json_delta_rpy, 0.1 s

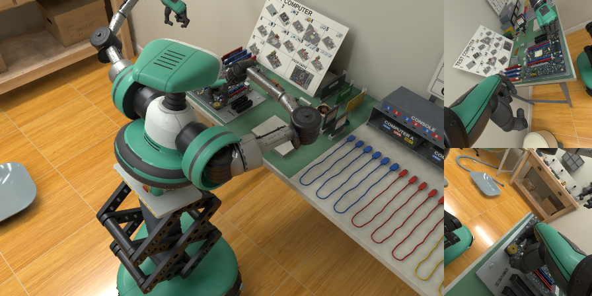R 368 119 901, 1 0 -100, -30 96 0, 19, tips 14 23 124, 15 71 126, 7 43 74, -10 40 66, -21 39 59. L 458 497 1023, 0 0 -100, -50 87 0, 22, tips 17 -21 106, 17 -72 108, 6 -44 74, -10 -41 66, -21 -39 59. Base. Camera -407 -819 1964, 43 51 -74, 76 -65 -1

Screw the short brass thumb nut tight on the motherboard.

{"right": {"position": {"x": 0.3, "y": 0.1, "z": -0.5}, "rotation": {"roll": 0.0, "pitch": 0.0, "yaw": 12.4}, "grip": 0.21}}
